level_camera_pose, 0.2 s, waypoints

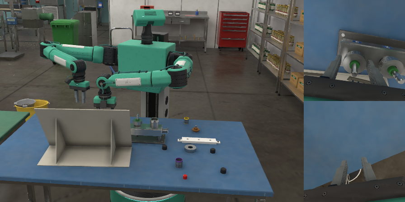R -409 663 1794, 1 100 0, -93 1 36, 33. L -234 685 1584, 0 100 0, 100 0 -8, 59. Base. Camera 1634, 1 34 94, 100 -2 0
R398666698501600500407501536033 L441671646500600500600500492059 B500500500

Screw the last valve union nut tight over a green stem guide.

R398666698500600500407501536033 L441671646500600499591500541059
